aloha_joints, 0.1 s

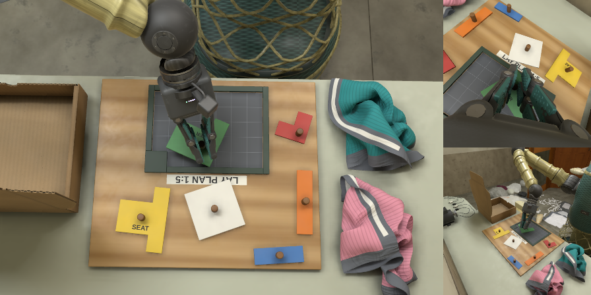R joints 141 54 41 138 68 49 71, 630 -186 70, 58 19 -79, 30 -95 -1, 12. Torso joints 423. Camera 834 -162 911, -23 1 -97, 1 100 1
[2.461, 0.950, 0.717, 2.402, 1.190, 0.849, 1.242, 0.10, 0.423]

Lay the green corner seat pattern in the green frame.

[2.474, 0.996, 0.696, 2.378, 1.283, 0.753, 0.983, 0.00, 0.422]
